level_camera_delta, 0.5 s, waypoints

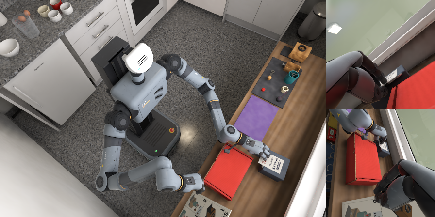R 79 974 67, 11 96 -26, 96 -4 27, 0, tips 16 41 122, 24 52 125, 6 51 124, -13 52 121. L 459 1092 217, 64 69 -35, -59 72 35, 4, tips 17 -36 123, 24 -56 125, 6 -57 124, -13 -53 121. Base. Camera 1175, -6 90 43, 100 6 0

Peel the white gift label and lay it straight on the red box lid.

R501500500t500501499i500498500m500499500r500500500 L503482498498500496496t501492498i500506497m500503500r500503499 B500500500
